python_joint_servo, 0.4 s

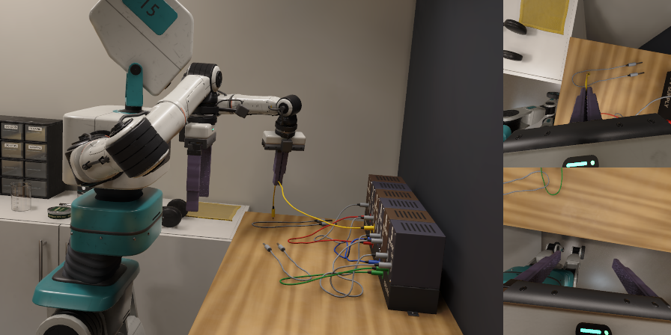R joints 113 57 -71 129 -54 110 -100, 280 -220 244, 0 0 -100, 0 -100 0, 128. L joints 123 65 -115 97 -86 105 -44, 429 445 161, -8 24 -97, 95 31 0, 3. Torso joints 387. Base. Camera 486 -1492 552, -7 98 -18, 99 9 6
right.servo_j([1.976, 1.000, -1.245, 2.249, -0.949, 1.917, -1.743])
right.gripper.move(0.128)
left.servo_j([2.153, 1.127, -2.008, 1.687, -1.498, 1.827, -0.767])
left.gripper.move(0.003)
torso.move(0.387)
base.move(0.000, 0.000, 0.000)

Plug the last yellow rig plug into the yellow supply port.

left.servo_j([2.153, 1.139, -2.008, 1.682, -1.526, 1.819, -0.836])
left.gripper.move(0.000)
